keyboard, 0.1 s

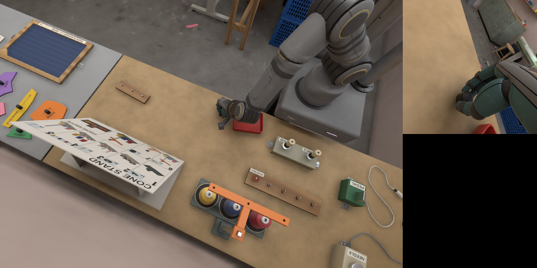R 120 738 376, 0 100 0, -36 0 93, 14, tips 13 25 104, 18 52 105, 3 53 105. Base. Camera 761, 5 93 36, 100 -5 0

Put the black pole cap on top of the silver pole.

> d4 r13 s13 q3 x14 thumb -1 -2 0 index 0 1 0
